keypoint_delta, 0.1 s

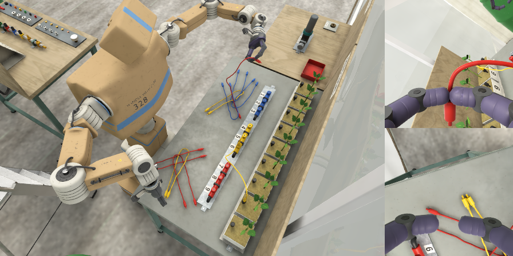R -141 1043 312, 6 100 -4, -62 7 78, 18, tips 0 -18 130, 0 17 130. L 277 817 854, -19 7 -98, -55 82 17, 0, tips 0 9 130, 0 -7 131. Base. Camera 2083, 0 85 52, 100 0 0

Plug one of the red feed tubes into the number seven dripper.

R500500500497500503502500496t500499500i500500500 L503438504499487498501489499t500484489i500524481 B500500500
